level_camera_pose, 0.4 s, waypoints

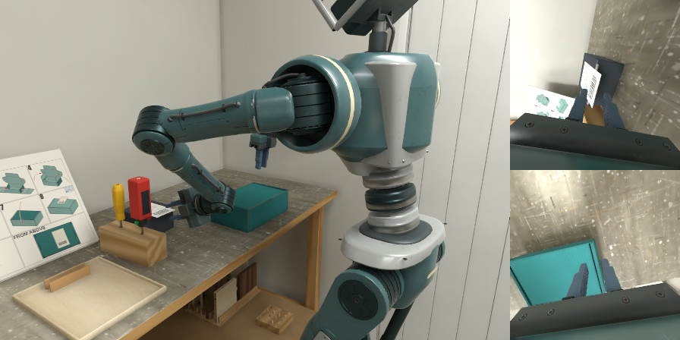R 23 353 1355, -9 99 5, 58 1 81, 26. L -247 419 1056, -78 36 51, 30 93 -20, 28. Base. Camera 507, 0 27 96, 100 0 0
R506588589491599505558501581026 L438605514422536551530593480028 B500500500

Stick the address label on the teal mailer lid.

L432606518421536550531593480028
